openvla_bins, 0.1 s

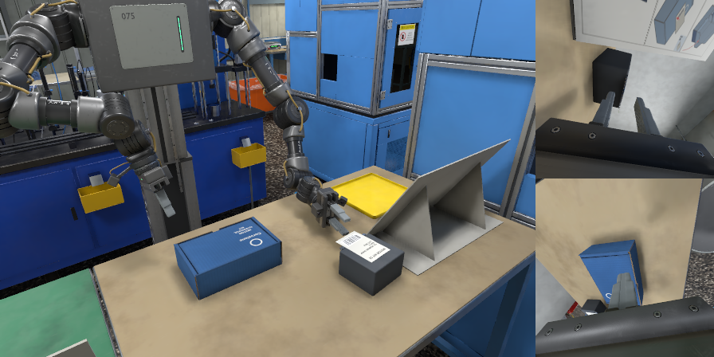R -256 86 925, 38 89 25, -48 -4 88, 0. L 215 130 993, 38 44 -81, -2 -88 -48, 35. Base. Camera 633, -4 -90 -43

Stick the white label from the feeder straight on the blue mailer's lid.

128 128 128 128 128 128 0 131 131 121 128 128 128 81 128 128 128
